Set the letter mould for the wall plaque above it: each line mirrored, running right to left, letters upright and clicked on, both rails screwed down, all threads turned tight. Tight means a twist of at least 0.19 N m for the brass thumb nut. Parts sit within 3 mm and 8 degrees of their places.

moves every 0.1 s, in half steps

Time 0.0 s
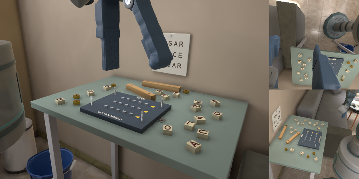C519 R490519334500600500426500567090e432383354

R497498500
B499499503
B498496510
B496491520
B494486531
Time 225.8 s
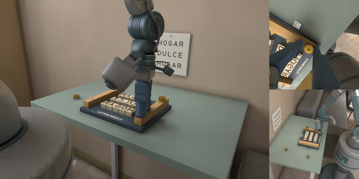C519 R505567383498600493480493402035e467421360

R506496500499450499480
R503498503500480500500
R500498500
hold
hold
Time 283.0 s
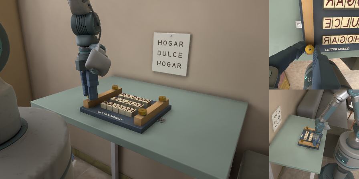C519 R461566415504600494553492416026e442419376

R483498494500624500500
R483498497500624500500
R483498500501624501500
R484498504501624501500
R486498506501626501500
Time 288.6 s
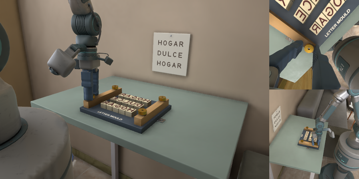C519 R459566414499600493493493400035e442419375

R517498500499376499500
R516496504499376499500
R513498507501378499500
R508498509501406499500
R501498507501442499480
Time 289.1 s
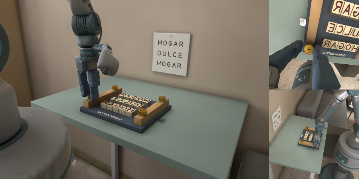C519 R463567415506600496581493442035e442419375

R497496506500474500500
R497498500
hold
hold
hold
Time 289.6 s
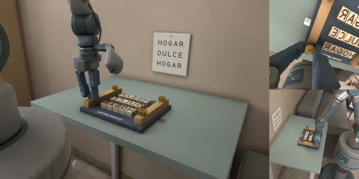C519 R462567416506600496588493452026e442419376

R494498494501550499500
R490498490501598499500
R486498489500622500500
R483498491500624500500
R483498494500624500500
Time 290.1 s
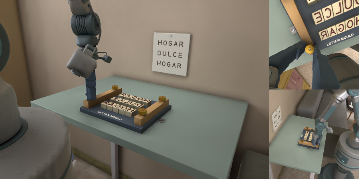C519 R460567414503600493520493402026e442419376

R483498497501624501500
R483498500501624501500
R484498504501624501500
R486498506501624501500
R489498508501624501500
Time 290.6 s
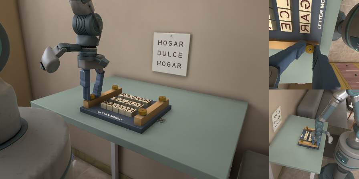C519 R457567416495600495423493437026e443419376

R491498511501624501500
R494498511500624500500
R497498511501622499500
R500498511501624499500
R503498511501624499500
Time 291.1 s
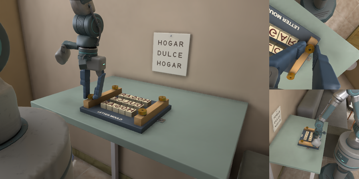C519 R456567419493600502408493539026e443419375

R507498510501624499500
R508498509501624499500
R510498504501624499500
R511498503501620499500
R511498500500616500500
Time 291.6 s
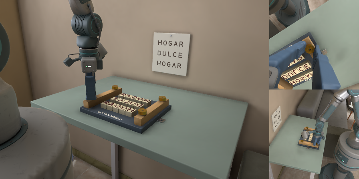C519 R459567421499600507490493599026e443419375

R509498497500590500500
R504498496500562500500
R501498496499542499500
R501498496499538499500
R501498496500538500500
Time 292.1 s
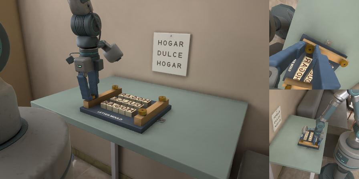C519 R461567421503600506540493591026e442419375

R501498496500540500500
R503498494500558500500
R504498490500588500500
R504498487499610499500
R504498484499620499500
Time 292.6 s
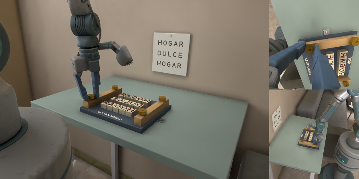C519 R462567419506600503589493544026e442419375

R502498487500598500500
R500498492500558500500
R499498496500524500500
R497498497500510500500
R497498497500508500500
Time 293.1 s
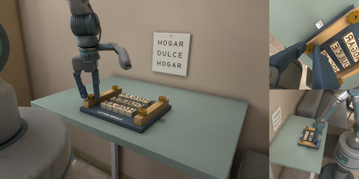C519 R463567418507600501600493506026e442419375

R497498497500510500500
R497498497500508500510
R497498497500504500508
hold
hold
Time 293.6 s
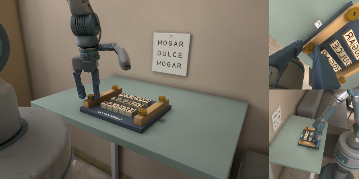C519 R463567418507600500600493501034e442419375

hold
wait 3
R499498504500450500500
R498496513500404500500
R496496516500378500500
R491498514500376500500
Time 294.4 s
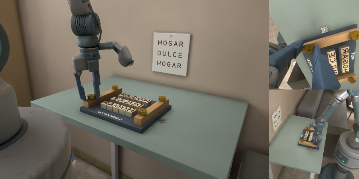C519 R463567420506600503586493551034e442419375

R487498510500376500500
R484498507500378500500
R482496504503378500500
R482498501501378501500
R483498497501378501500
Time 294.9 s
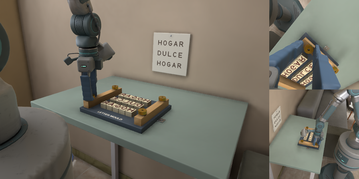C519 R459567422500600507497493600034e442419375

R483498494500378500500
R483496489501378501500
R485496484500378500500
R489498483500378500500
R492498483499378501500
